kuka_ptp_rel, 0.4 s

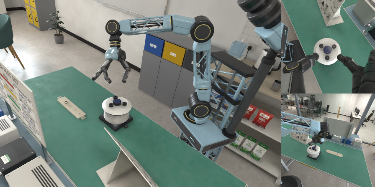R joints 28 10 -3 93 30 89 -29, 594 -151 261, 8 53 -85, 99 -11 3, 58, tips 0 -42 176, 30 125 157, 0 39 178, -30 122 160. Torso joints 291. Base. Camera 904 725 826, -39 -72 -57, -91 40 12

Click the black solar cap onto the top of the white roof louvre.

END
